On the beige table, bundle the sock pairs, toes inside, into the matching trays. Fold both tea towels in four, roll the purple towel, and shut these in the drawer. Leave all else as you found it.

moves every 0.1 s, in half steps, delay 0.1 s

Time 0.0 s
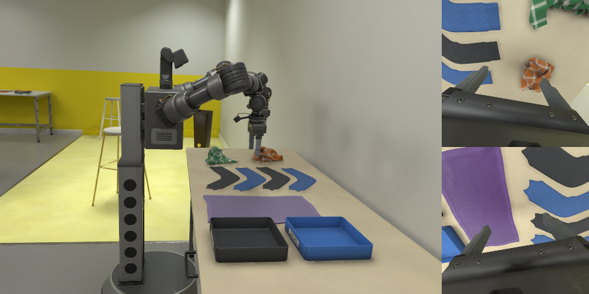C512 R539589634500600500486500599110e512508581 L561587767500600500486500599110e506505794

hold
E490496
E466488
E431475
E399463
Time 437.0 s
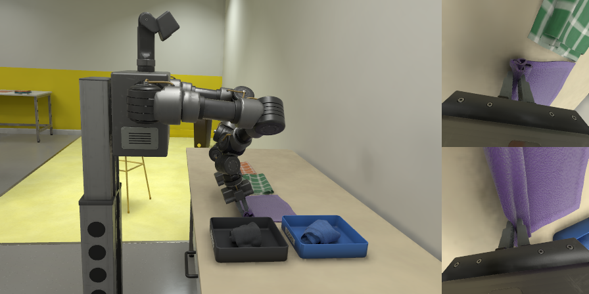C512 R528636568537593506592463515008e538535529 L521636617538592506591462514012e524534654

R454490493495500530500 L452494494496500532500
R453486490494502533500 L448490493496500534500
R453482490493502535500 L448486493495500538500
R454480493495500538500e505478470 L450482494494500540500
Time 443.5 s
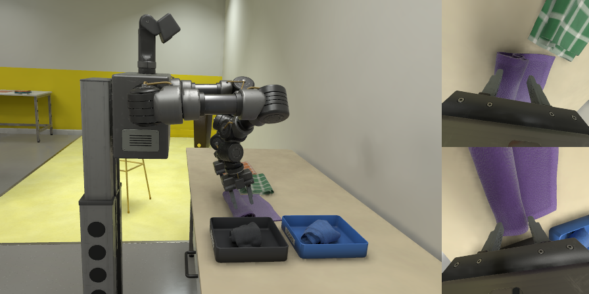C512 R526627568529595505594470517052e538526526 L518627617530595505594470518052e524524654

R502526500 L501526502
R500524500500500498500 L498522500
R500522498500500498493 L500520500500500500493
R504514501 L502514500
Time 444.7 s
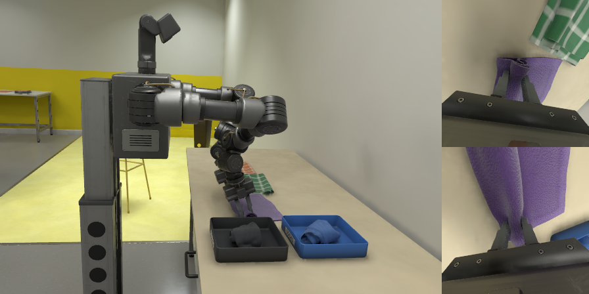C512 R529635569534594506592466518027e538533527 L521635618534594507592466519027e524532654

R508502502500500500491 L508502502500500500490
R506502501500500500491 L506502501500500500490
R500500500500500502491 L500500500500500502490
R486494497498500508493 L482496498498500508493
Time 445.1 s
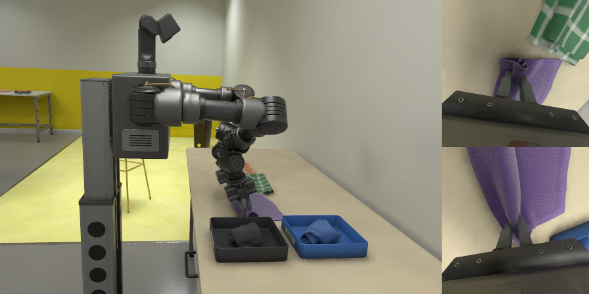C512 R530635569534594506592466518013e538534526 L522635618534594507592466519013e524532655

R471488493499500514493 L467488494497500514493
R461486492497500520495 L457486491497500520494
R457488491497500522495 L453486490497500522494e496484507
R455490491494500525495 L451490490496500526494e496488516
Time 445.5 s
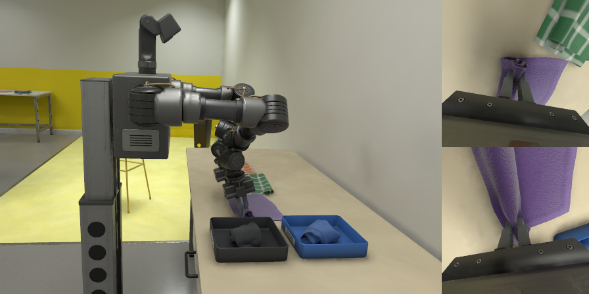C512 R526633568526596506594473519011e539532524 L517633617526596505594473519012e524531656

R453494490493500527500 L451494490493500527500e496492524
R455496491494500532500 L455496491494500532500
R465498493494500532500 L464498495494500532500
R481500495494500533500 L480500497493500535500
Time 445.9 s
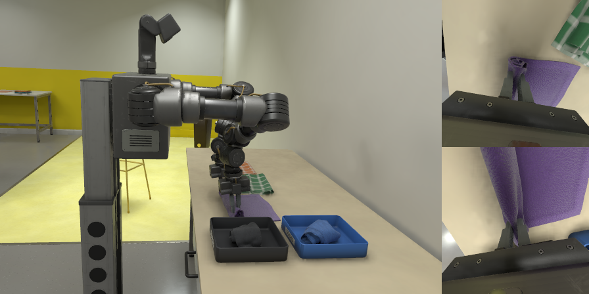C512 R517632566509600502598491520010e539531522 L508632615509600502598490520011e523529660

R499500498493500535500 L498500500493500537500
R516500504493500537500 L516500504493500537500
R527500507493500537500 L525500506493500537500
R532500506493500537500 L531500508493498537500
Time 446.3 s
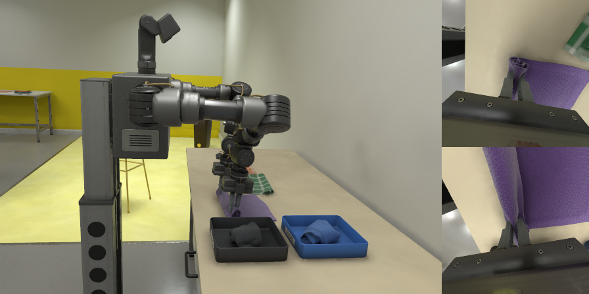C512 R516632566487599497597514520010e539532518 L506632615487599498597514519011e521530668

R532500506493500535500 L532500506493498537500
R528500505493500537500 L528500505493500537500
R526502504491500537500 L525502506493500537500
R524506504491500537500 L523506506493500537500
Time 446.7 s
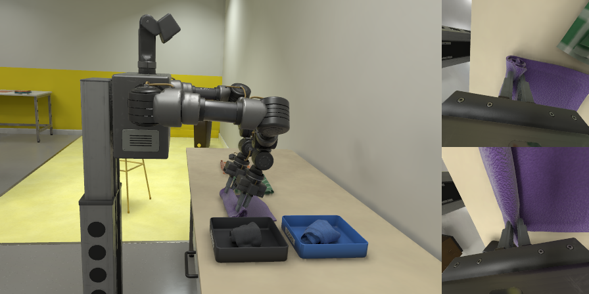C512 R522632567463592493591538518010e539533521 L512632616463593493591538518011e521532669

R522510503491500537500 L523510506492500539500
R520514501492500539500 L521512505492500539500
R522514503493500535500 L521514505495500536500
R517508506497500522500 L516510502496500524500
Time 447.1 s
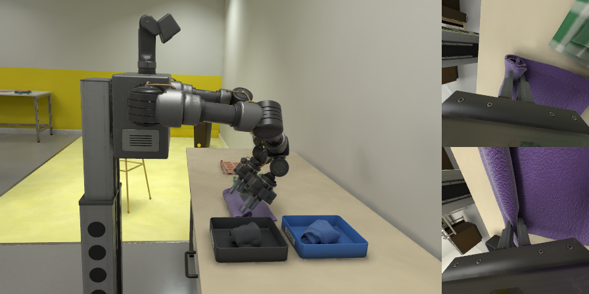C512 R526633568440579488578561515010e536539537 L517633617441580488578560516011e523537661

hold
R502500500
hold
hold
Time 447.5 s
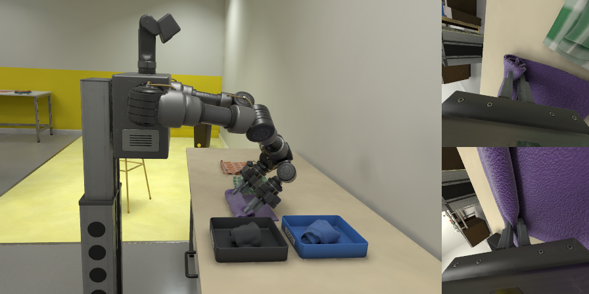C512 R529634569433573486572568514010e531543548 L519634617433573486572568514011e524540653

hold
R502492499500500502518 L498494501500500500517
R502486499500500500524 L498486501500500500523
R504486499500500500500 L502486500
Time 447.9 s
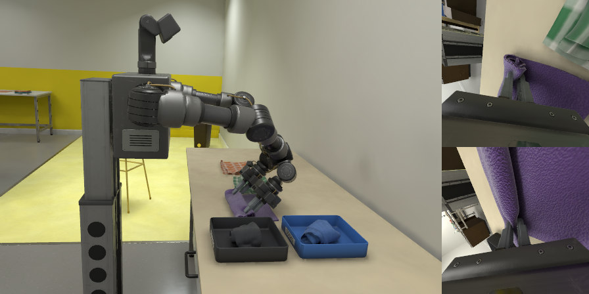C512 R529634569433573486572568514016e531543548 L519634617433573486572568514011e524540653

R506492501 L504492501
R512494503500500498500 L512496501501500496500
R519494505501500494500 L519494505502500492500
R528494505502500492500 L528492505502500492500
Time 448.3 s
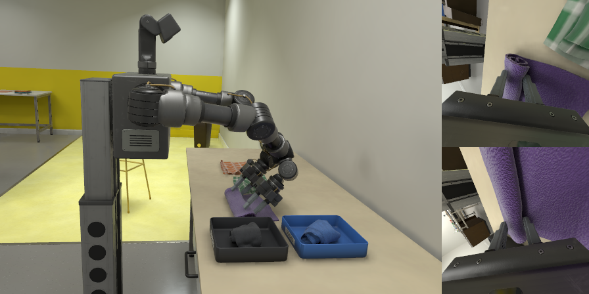C512 R530632569433573487572568514034e531542549 L520632618434573486572568514034e524538653

R530492505502500492500 L530492505502500492500
R528490505502500492500 L528490505502500492500
R522488503500500490503 L521486505502500490503
R512482501503500480500 L514480503505500481500e498464532
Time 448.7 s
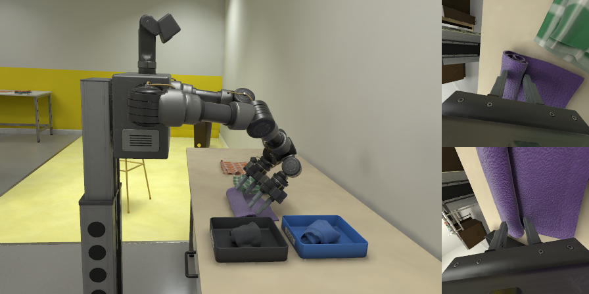C512 R536630570437577488575564515034e531540550 L526631619438577487576564515034e524536653

R506470500505500470505 L508470502506500468506e491446560
R506452501507500463500 L504454499507500463500
R502446500508500461500 L499446498508500461500
R490464500508500461500 L488464497507500463500
